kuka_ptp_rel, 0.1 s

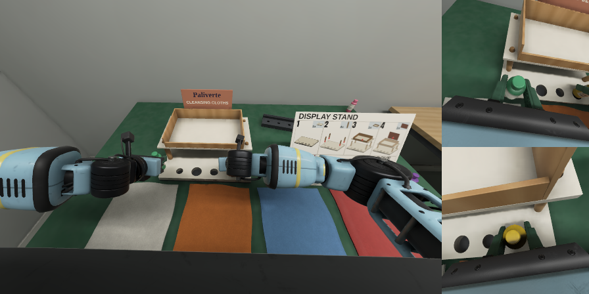R joints 87 21 -90 104 -149 81 -97, 523 -35 869, 58 4 -82, 8 -100 0, 37. L joints 113 59 -117 136 20 -67 94, 482 233 952, 76 -6 -65, -9 -100 -1, 32. Torso joints 457. Base. Camera 161 2 1372, 67 1 -74, 2 -100 0

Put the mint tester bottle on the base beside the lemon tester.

R: PTP_REL {A1 -0.02, A2 0.03, A3 -0.03, A4 0.16, A5 -0.04, A6 0.10, A7 0.10}
R: GRIP(21.6)
L: GRIP(17.5)
